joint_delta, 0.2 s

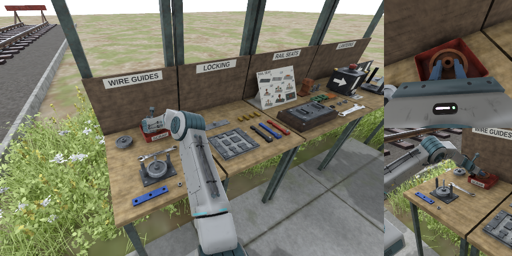R joints 18 63 30 68 -109 31 -82, 876 -96 879, 76 -31 -57, -37 -93 0, 29. Torso joints 478. Base. Camera 1 108 1504, 70 -38 -60, -48 -88 0

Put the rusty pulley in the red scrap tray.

R509514504518435493549471 T501 B500500500
